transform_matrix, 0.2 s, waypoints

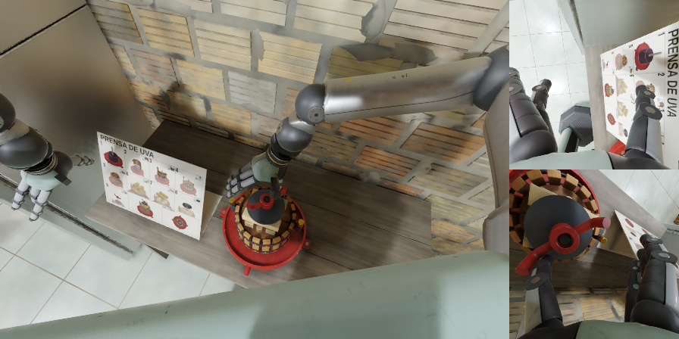R 441 -55 275, -1 37 -93, 0 93 37, 126, tips 0 -76 145, 23 74 146, 0 74 147, -23 70 150. L 504 438 332, 26 33 -91, 77 -64 0, 126, tips 0 76 145, 23 -102 129, 0 -74 146, -23 -101 130. Base. Camera 125 -9 870, 54 -8 -84, -15 -99 0
right matrix: -1.000 0.002 -0.008 0.441 -0.001 0.928 0.371 -0.055 0.008 0.371 -0.928 0.275; gripper: 0.126; thumb: 0.000 -0.076 0.145; index: 0.023 0.074 0.146; middle: 0.000 0.074 0.147; ring: -0.023 0.070 0.150
left matrix: 0.578 0.772 0.265 0.504 0.700 -0.635 0.327 0.438 0.421 -0.004 -0.907 0.332; gripper: 0.126; thumb: 0.000 0.076 0.145; index: 0.023 -0.102 0.129; middle: 0.000 -0.074 0.146; ring: -0.023 -0.101 0.130
base: 0.000 0.000 0.000

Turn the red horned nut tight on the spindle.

right matrix: -1.000 -0.007 -0.001 0.436 -0.007 0.925 0.379 -0.059 -0.002 0.379 -0.925 0.275; gripper: 0.125; thumb: 0.000 -0.077 0.144; index: 0.023 0.075 0.146; middle: 0.000 0.074 0.146; ring: -0.023 0.076 0.146
left matrix: 0.578 0.772 0.265 0.504 0.699 -0.635 0.328 0.438 0.421 -0.005 -0.907 0.332; middle: 0.000 -0.074 0.147; ring: -0.023 -0.102 0.129
base: 0.000 -0.001 0.000
